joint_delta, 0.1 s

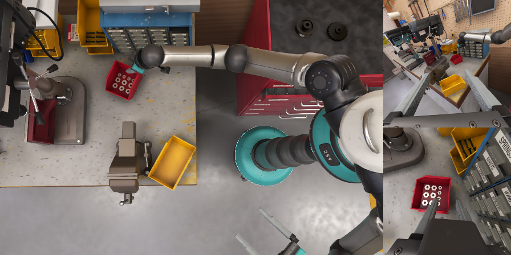R joints 28 42 7 65 19 -74 28, 465 -577 123, 34 -38 -86, -76 -65 -1, 40. L joints 17 27 10 133 -90 82 -35, 357 68 380, 34 -90 -26, -93 -30 -20, 80. Torso joints 441. Camera 426 -134 1140, -6 -13 -99, -90 44 0

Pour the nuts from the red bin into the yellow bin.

R514485490417492574483500 L500500500499500500500500
